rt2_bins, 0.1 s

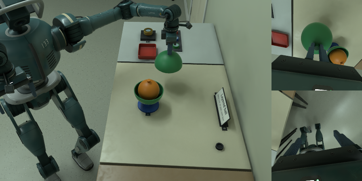R 314 -159 338, 0 0 -100, 0 -100 0, 110. L 369 570 222, 0 1 -100, 72 -70 -1, 17. Base. Camera 1092 -273 1039, -54 46 -70, 66 75 -2

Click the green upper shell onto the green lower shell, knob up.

0 128 128 128 128 128 128 0 132 114 138 128 128 128 255 128 128 128
